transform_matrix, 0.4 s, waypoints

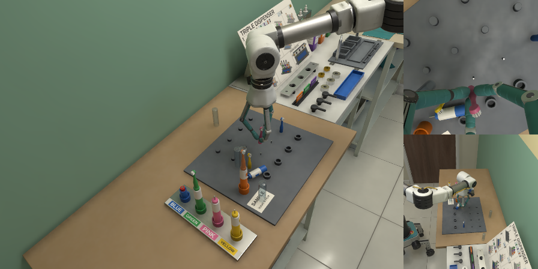R 510 -431 945, 0 0 -100, -100 0 0, 6, tips 0 -7 198, 10 6 199, -9 4 199. Base. Camera 452 269 1610, 25 -70 -67, -96 -24 -11
matrix: -0.003 -1.000 0.003 0.510 -1.000 0.003 0.004 -0.431 -0.004 -0.003 -1.000 0.945; gripper: 0.006; thumb: 0.000 -0.007 0.198; index: 0.010 0.006 0.199; middle: -0.009 0.004 0.199
base: 0.000 0.000 0.000

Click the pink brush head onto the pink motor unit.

matrix: -0.466 -0.885 0.000 0.564 -0.885 0.466 0.005 -0.365 -0.004 0.002 -1.000 1.019; gripper: 0.019; thumb: 0.000 0.010 0.191; index: -0.015 -0.009 0.187; middle: 0.017 -0.009 0.187
